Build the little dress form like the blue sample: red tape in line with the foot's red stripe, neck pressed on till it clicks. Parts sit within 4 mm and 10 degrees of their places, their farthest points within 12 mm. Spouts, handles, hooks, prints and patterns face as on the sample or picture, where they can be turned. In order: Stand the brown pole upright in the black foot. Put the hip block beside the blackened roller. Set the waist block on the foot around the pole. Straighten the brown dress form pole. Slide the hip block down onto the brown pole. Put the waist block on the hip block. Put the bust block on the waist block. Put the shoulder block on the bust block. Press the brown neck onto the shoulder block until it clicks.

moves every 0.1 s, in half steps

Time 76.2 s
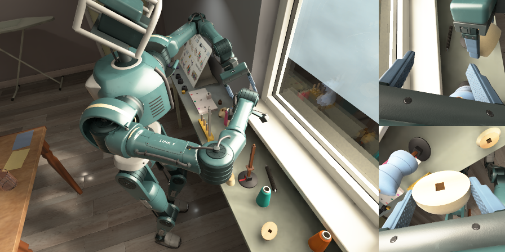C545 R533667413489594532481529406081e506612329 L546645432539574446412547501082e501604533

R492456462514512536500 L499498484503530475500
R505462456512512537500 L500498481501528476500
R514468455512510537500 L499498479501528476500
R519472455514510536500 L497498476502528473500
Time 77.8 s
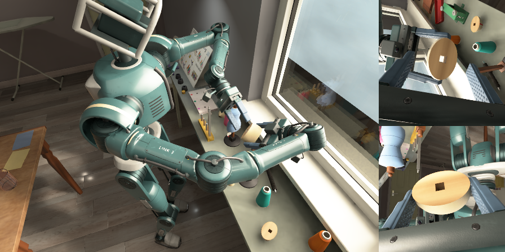C545 R543649385442555560441523422081e505618326 L536643390542550424475586544082e526607505

hold
hold
hold
L509508492500500500494
L517516482498502501500
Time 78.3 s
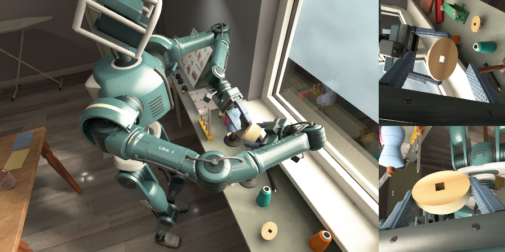C545 R543649385442555560441523422081e505618326 L538644389541550424475586543077e527608505

L521520477
L519520478
L518518479
L517516482
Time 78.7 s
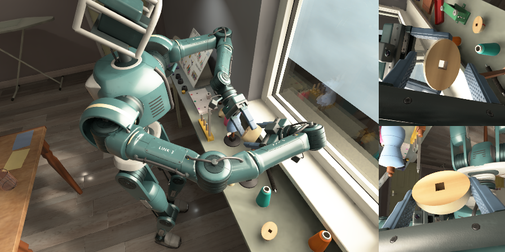C545 R543649385442555560441523422081e505618326 L542648384540550423474587543076e529611501

L512510490
L505502497498500501500
hold
hold
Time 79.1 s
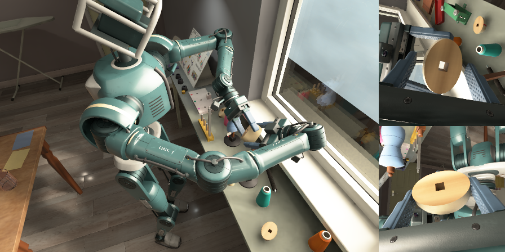C545 R543649385442555560441523422081e505618326 L543649383540550423474587542076e529612500

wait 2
L500500500500500500460
L500500500500500500460
L500500500500500500460
L500500500500500500460
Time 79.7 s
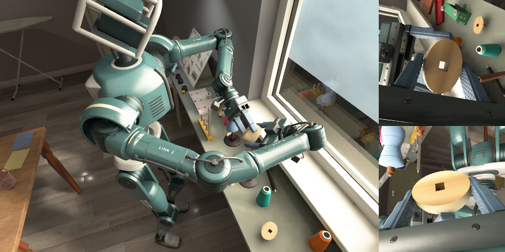C545 R543649385442555560441523422081e505618326 L543649383540550423474587542056e529612500

L500500500500500500460
L500500500500500500490
L500500500500500500490
L500500500500500500490
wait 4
R500500500500500500523
hold
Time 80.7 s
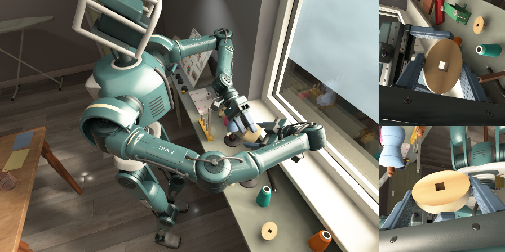C545 R543649385442555560441523422087e505618326 L543649383540550423474587542054e529612500

hold
hold
hold
hold
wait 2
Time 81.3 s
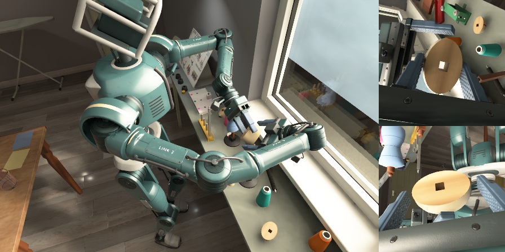C545 R543649385442555560441523422104e505618326 L543649383540550423474587542054e529612500

R516484485
R530470469502500499500
R531470459507494488500
R520482461513488480500
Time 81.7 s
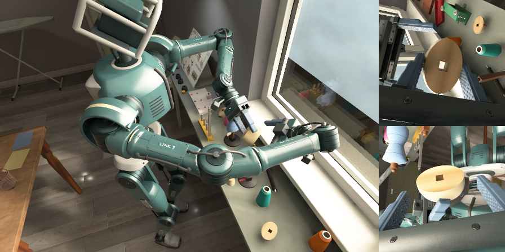C545 R549644378443556561445529422104e506615329 L543649384540550423474587542054e529612500

R509494466517484475500 L497502502500498507500
R500504474519482471500 L496504505501494516500
R494508480518482469500 L498504508499488524500
R493508481518484469500 L498506508500484529500
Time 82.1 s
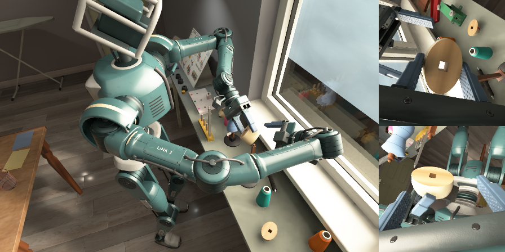C545 R549645373448559562463549421104e504615324 L542650385538555425460583540054e529611500

R493508481518482472500 L497508509500482533500e502488499
R493510481518482472500 L497508509500482533500
R494510483517482470500 L496508512500482533500
R493510481517482470500 L496508512502482532500
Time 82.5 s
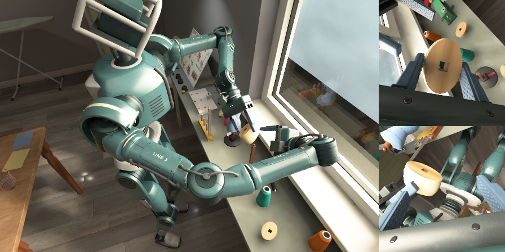C545 R547647369454562563485565425104e500617317 L541652387533564430437570534054e529610500

R493508481517480470500 L495506510502482532500
R493510481516480469500 L495506510502480532500
R494510483514482470500 L497506509503478531500
R494508483514482470500 L497506509502478529500e502490492
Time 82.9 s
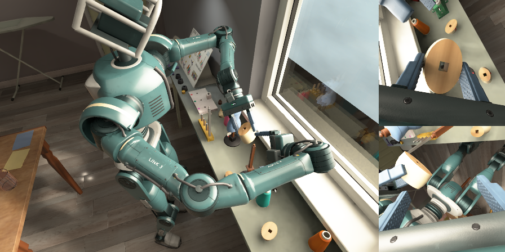C545 R546648365460565565511573433104e496619312 L541653389527572436418552523054e529609499

R493508481514480470500 L495506510502478529500
R493508481514480470500 L496508512504478528500
R493508481514480470500 L498506511504478528500
R493510481512480471500 L495506510504476528500
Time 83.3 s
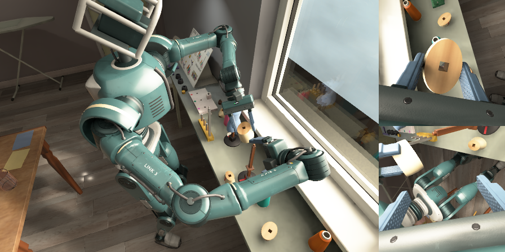C545 R544650361465567566537574444104e492621307 L540654392522579442406533510054e530608499

R492510484512480471500 L495508510506476527500
R494508483511480469500 L496508512506476527500
R493508481511478469500 L496508512506474527500
R493508481511478469500 L495510510507474526500
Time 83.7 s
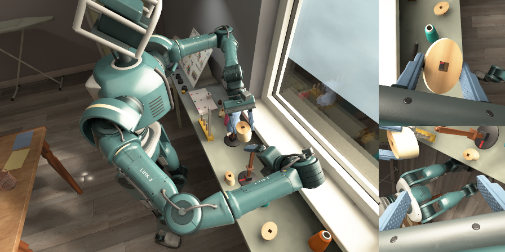C545 R543652357471569566561567457104e487624302 L539656394515585449401513492054e530608497

R493508481511480469500 L495516510509474525500
R493510481509480470500 L497520509508476523500
R494508483508478469500 L497530507505484516500
R494508483508478469500 L499538506503492508500
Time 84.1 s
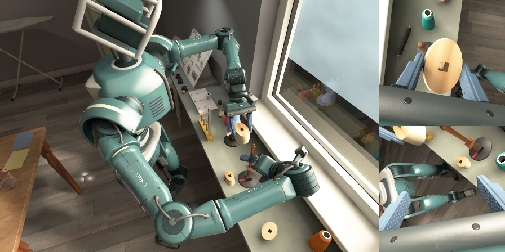C545 R541654353477570567580553472104e482626299 L538661396510589455402500479054e531609495

R493508481508478469500 L499528503
R493508481508478469500 L500510500
R494508483508478469500
R493508481507480470500
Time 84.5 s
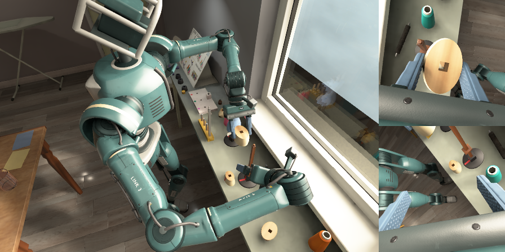C545 R540656349483571568594533489104e478628295 L538664396510589455402500478054e531611495

R493508481506480468500
R493508481506478468500
R494508483505478471500
R495508484505480471500 L500500500
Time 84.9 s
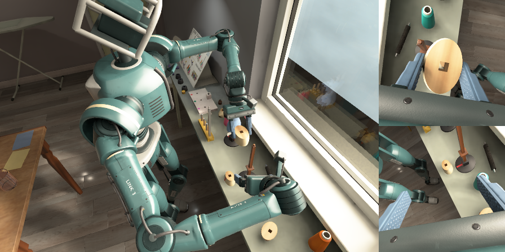C545 R538657346489572569599511504104e472629293 L538664396510589455402500478054e531611495

R496506486504484476500
R495506489503488482500
R497502495501492490500
hold
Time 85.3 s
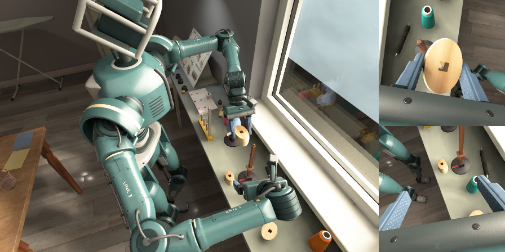C545 R537658344492572569599499512104e469630291 L538664396510589455402500478054e531611495

R500500500500500500500
hold
L502500499
L513500494e504494495
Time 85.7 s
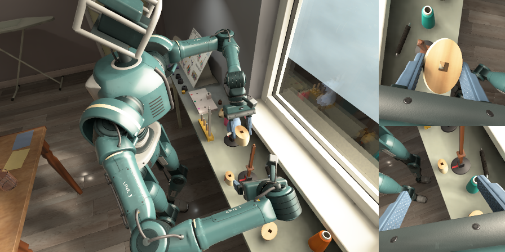C545 R537658344492572569599499512104e469630291 L538664396510589455402500478054e531611495

L527500487e506494487
L540500481501498502500
L545504481
L541504483
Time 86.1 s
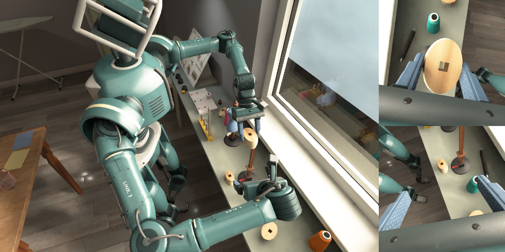C545 R537658344492572569599499512104e469630291 L546665392509589456403499477054e532611491

L534506486
L521508491
L511512495
L503516498
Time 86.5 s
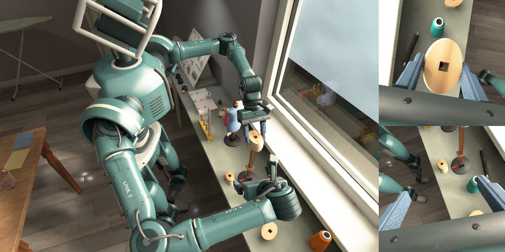C545 R537658344492572569599499512104e469630291 L550667390509589456403499477054e533612489

L500520500
L500520500
L500518500
L500512500
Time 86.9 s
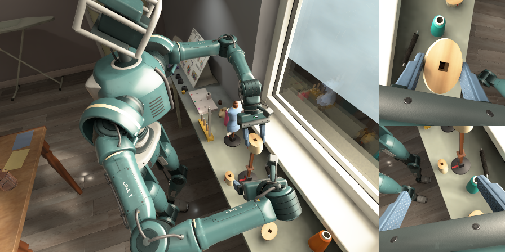C545 R537658344492572569599499512104e469630291 L550670390510589456403499477054e533614488

hold
hold
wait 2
L500522500500500500508
L500544500
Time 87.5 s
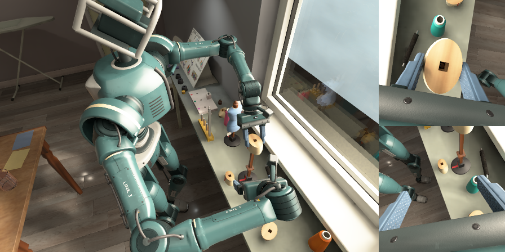C545 R537658344492572569599499512104e469630291 L550671390510589456403499477054e533615488

L500562500
L502566499499500498508
L502570499
L502568499e497530492
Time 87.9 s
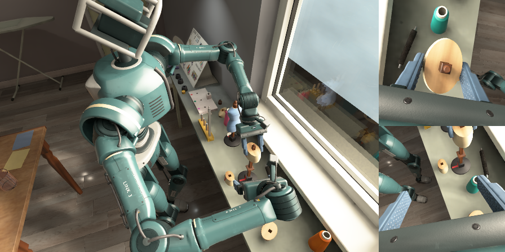C545 R537658344492572569599499512104e469630291 L551686390510589456403499477055e532622487

L500568500e498526489
L500568500
L500560500
L500552500
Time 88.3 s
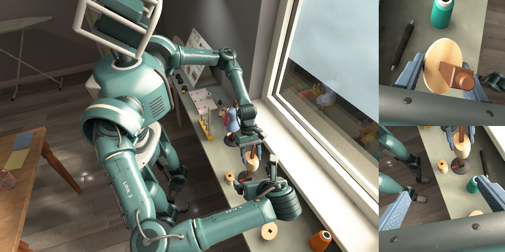C545 R537658344492572569599499512104e469630291 L551700390510589456403499477055e531629485

L500538500
L502526499
L500512500
hold
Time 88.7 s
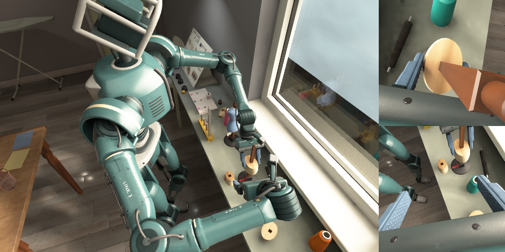C545 R537658344492572569599499512104e469630291 L551706390510589455403500477055e531632484

hold
L501504502501500502525
hold
L500502500
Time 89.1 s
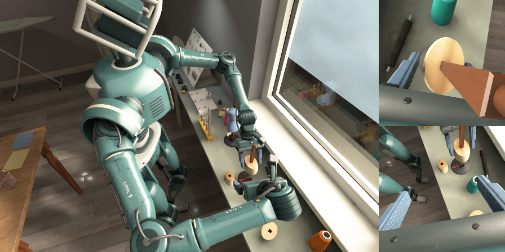C545 R537658344492572569599499512104e469630291 L551706390509589456403499477072e531632484

hold
hold
hold
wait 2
R497518514500500500460 L500472500
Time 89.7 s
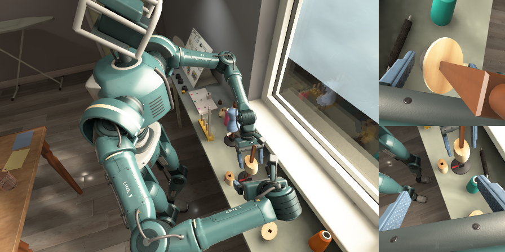C545 R537658344492572569599499512104e469630291 L551706390509589456403499477080e531632484

R495540529503498501460 L500444504
R493564545506496501460 L498420523503494501500
R494578554506496501463 L495410544508486502500
R492584558506494501500 L495408563511480502500
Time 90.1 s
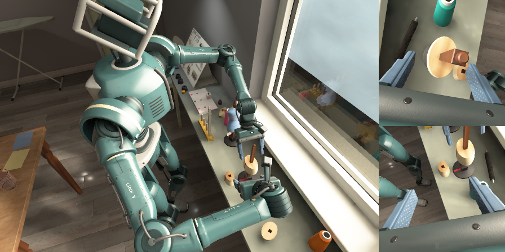C545 R537670352490569571599500514077e470636293 L550691394511590458404499473080e531624489

R491586556506494501500e507536522 L494414575513478501500e491438556
R491588553507496500500 L492420581513476501500e484442560
R491590553507496500500 L491424586513476501500e478448562
R492592550506496501500 L491434594513474501500e471458566
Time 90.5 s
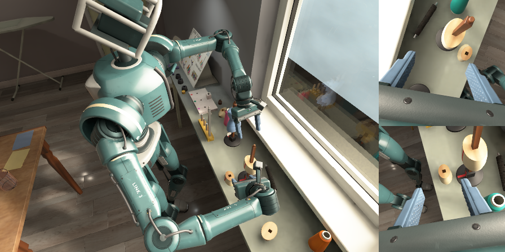C545 R535686362488566574599499517058e471645299 L549675409517593467409502459080e528612502

R494590549506496501500 L491442601512474500500e462460570
R494588547506496501500 L490454606512474500500
R492586543504496500500 L488464610513474499500
R496568531504498500500 L490468614512474497500
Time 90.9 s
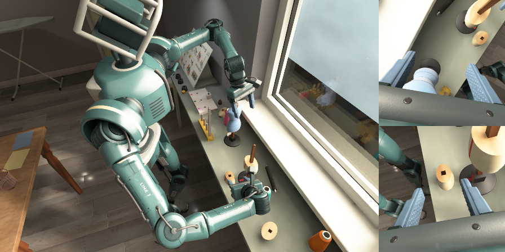C545 R534708374484562577598499520058e474655307 L547663433523595480419507441080e519606517

R496554517503498501500e507516529 L489472616509476496500
R499528506 L489474616509476496500
L490474614511474495500
R500502500 L490476614511474495500
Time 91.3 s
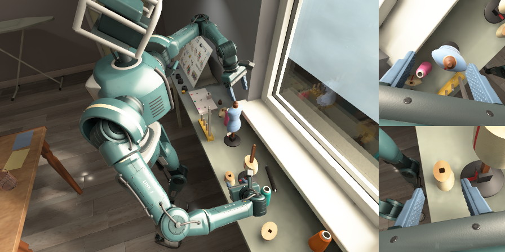C545 R533715376483561577598499521058e475657311 L544657457529595492432515428080e503605532

L491478608508474495500
L491492589508478495500
L494504561507484496500
L498506530505490497500
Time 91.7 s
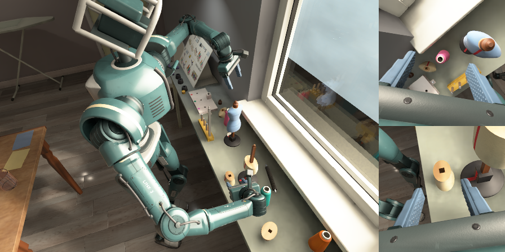C545 R533715376484561577598499521058e475657311 L542655475533594501444521420080e489607541

L499504510
hold
hold
R496512517502500499500
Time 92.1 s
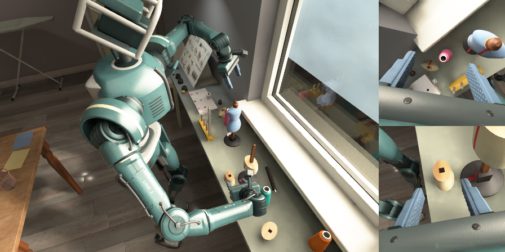C545 R533715376484561577598499521058e475657311 L542655477534594503446522419080e488608541

R493526533502502499500
R489538545
R491540549500502500500
R490538547
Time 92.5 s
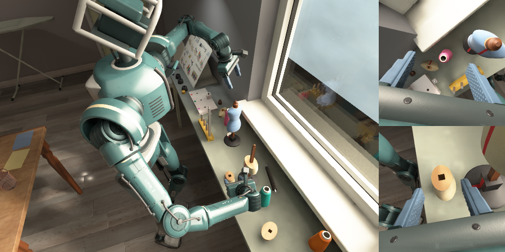C545 R531722384485561578598499520058e475661316 L542655477534594503446522419080e488608541

R491532541
R492528536
R493524530
R497514518
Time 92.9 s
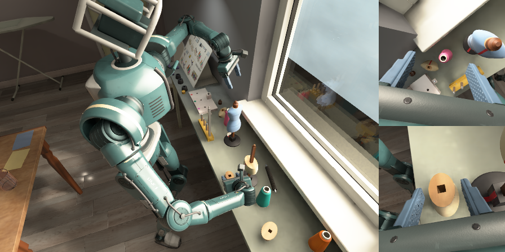C545 R530728392485561578598499520058e476665321 L542655477534594503446522419080e488608541

R499506506
hold
hold
R500500500502500499460
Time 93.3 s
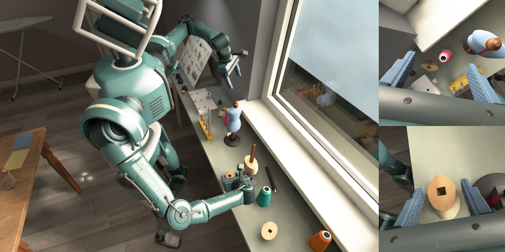C545 R530729393485561578598499520058e476665321 L542655477534594503446522419080e488608541

R500500500502500499460
R500500500500500500460
R500500500498500501460
R500500500500500500490
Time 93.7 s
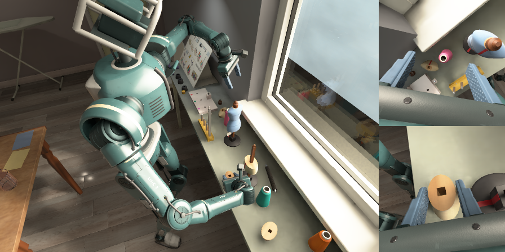C545 R530729393485561578598499520043e476665321 L542655477534594503446522419080e488608541

R500500500500500500490
R500500500500500500490
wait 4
R504484481
R510466460
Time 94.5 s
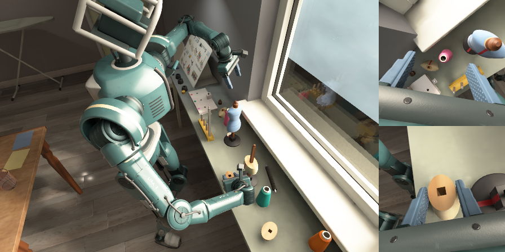C545 R530728392485560578598499520043e476665320 L542655477534594503446522419080e488608541

R514446441
R515432438
R516414454
R515402479
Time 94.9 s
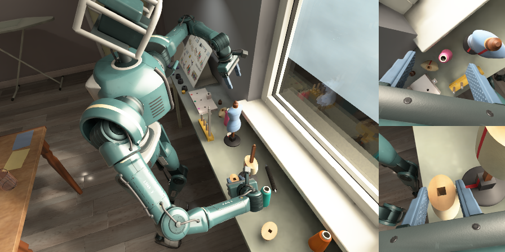C545 R533714380485561578598499520043e475658311 L542655477534594503446522419080e488608541

R515396497
R517396504
R518396505
R518396505
